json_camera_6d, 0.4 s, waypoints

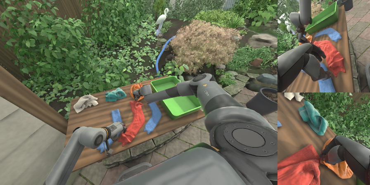R -21 63 862, 0 69 73, -61 -58 55, 0, tips 14 45 123, 24 49 125, 6 50 126, -13 48 121. L -120 267 584, -1 68 74, -59 59 -55, 47, tips 17 -15 123, 26 -79 124, 6 -78 124, -15 -79 121. Base. Camera 707, 0 -68 -73
{"right": {"position": [-0.021, 0.063, 0.862], "rotation": [-0.795, 0.440, -0.417, -0.606, -0.577, 0.547], "gripper": 0.000, "thumb": [0.014, 0.045, 0.123], "index": [0.024, 0.049, 0.125], "middle": [0.006, 0.050, 0.126], "ring": [-0.013, 0.048, 0.121]}, "left": {"position": [-0.120, 0.267, 0.584], "rotation": [0.810, 0.435, -0.393, -0.586, 0.593, -0.552], "gripper": 0.047, "thumb": [0.017, -0.015, 0.123], "index": [0.026, -0.079, 0.124], "middle": [0.006, -0.078, 0.124], "ring": [-0.015, -0.079, 0.121]}, "base": [0.000, 0.000, 0.000]}

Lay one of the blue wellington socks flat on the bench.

{"right": {"position": [-0.004, 0.061, 0.858], "rotation": [-0.817, 0.419, -0.397, -0.577, -0.593, 0.562], "gripper": 0.000, "thumb": [0.020, 0.066, 0.112], "index": [0.023, 0.037, 0.118], "middle": [0.006, 0.043, 0.120], "ring": [-0.013, 0.050, 0.121]}, "left": {"position": [-0.120, 0.267, 0.583], "rotation": [0.810, 0.435, -0.393, -0.586, 0.593, -0.552], "gripper": 0.047, "thumb": [0.017, -0.015, 0.123], "index": [0.027, -0.079, 0.124], "middle": [0.006, -0.078, 0.124], "ring": [-0.016, -0.079, 0.121]}, "base": [0.000, 0.000, 0.000]}
